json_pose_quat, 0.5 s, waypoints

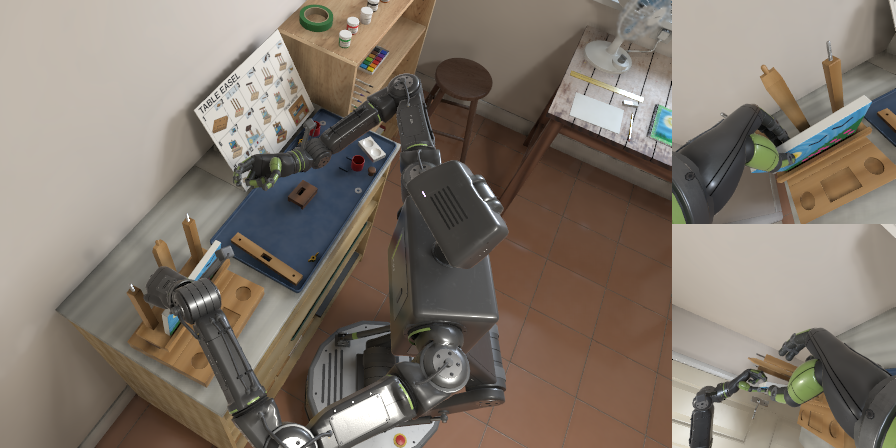R 445 -230 290, 26 94 23, 97 -25 -6, 51, tips 15 14 124, 23 79 125, 6 79 125, -10 40 66, -21 39 60. L 568 54 265, -3 -18 -98, -88 47 -5, 9, tips 12 -28 126, 19 -53 123, 3 -52 121, -10 -43 56, -22 -42 51. Base. Camera 323 503 1276, -7 -54 -84, -100 -2 10
{"right": {"position": [0.445, -0.230, 0.290], "rotation": [0.495, -0.502, -0.361, -0.610], "gripper": 0.051, "thumb": [0.015, 0.014, 0.124], "index": [0.023, 0.079, 0.125], "middle": [0.006, 0.079, 0.125], "ring": [-0.010, 0.040, 0.066], "little": [-0.021, 0.039, 0.060]}, "left": {"position": [0.568, 0.054, 0.265], "rotation": [0.061, 0.512, -0.854, 0.068], "gripper": 0.009, "thumb": [0.012, -0.028, 0.126], "index": [0.019, -0.053, 0.123], "middle": [0.003, -0.052, 0.121], "ring": [-0.010, -0.043, 0.056], "little": [-0.022, -0.042, 0.051]}, "base": [0.000, 0.000, 0.000]}

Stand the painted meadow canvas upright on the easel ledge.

{"right": {"thumb": [0.016, 0.014, 0.124]}, "left": {"position": [0.568, 0.051, 0.258], "rotation": [0.053, 0.512, -0.855, 0.064], "gripper": 0.000, "thumb": [0.014, -0.052, 0.120], "index": [0.020, -0.041, 0.118], "middle": [0.005, -0.039, 0.112], "ring": [-0.011, -0.043, 0.056]}}
